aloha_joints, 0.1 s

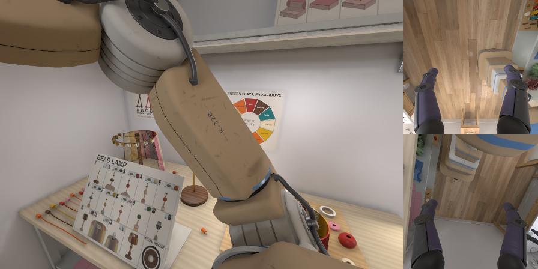R joints 150 1 -114 77 -63 75 73, 317 -32 353, -21 21 -95, -23 94 26, 126, tips 0 -74 146, 0 74 147. L joints 141 28 -136 77 -84 44 -147, 434 365 254, 0 0 -100, 0 -100 0, 126, tips 0 75 146, 0 -74 147. Torso joints 438. Base. Head -69 19. Camera 61 -85 550, 34 -88 -32, -93 -36 0
[2.458, 0.492, -2.380, 1.339, -1.463, 0.771, -2.560, 1.00, 0.000, 0.075, 0.146, 0.000, -0.074, 0.147, 2.612, 0.011, -1.988, 1.352, -1.096, 1.309, 1.276, 1.00, 0.000, -0.074, 0.146, 0.000, 0.074, 0.147, 0.438, 0.000, 0.000, 0.000, -1.200, 0.330]

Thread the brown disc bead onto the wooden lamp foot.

[2.460, 0.491, -2.381, 1.338, -1.465, 0.773, -2.562, 1.00, 0.000, 0.075, 0.146, 0.000, -0.074, 0.147, 2.521, 0.176, -1.868, 1.413, -1.104, 1.310, 1.140, 1.00, 0.000, -0.074, 0.146, 0.000, 0.074, 0.147, 0.438, 0.000, 0.000, 0.000, -1.200, 0.333]
